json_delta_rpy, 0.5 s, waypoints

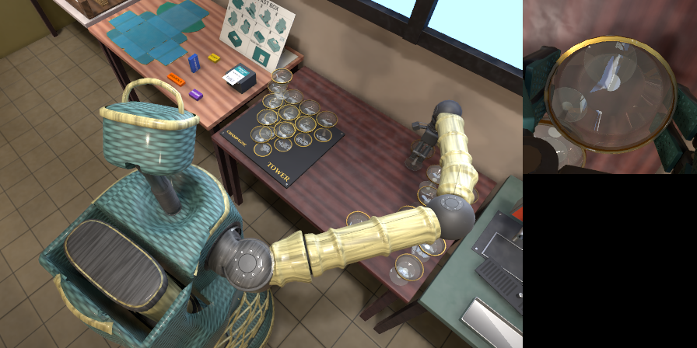R 901 -458 133, 0 1 -100, 100 -10 0, 90. Base. Camera -116 -419 1279, 42 33 -85, 57 -82 -3

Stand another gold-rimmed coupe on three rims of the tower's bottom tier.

{"arm": {"position": {"x": -9.2, "y": 92.5, "z": 76.2}, "rotation": {"roll": 0.0, "pitch": 0.1, "yaw": -4.6}, "grip": 0.72}}
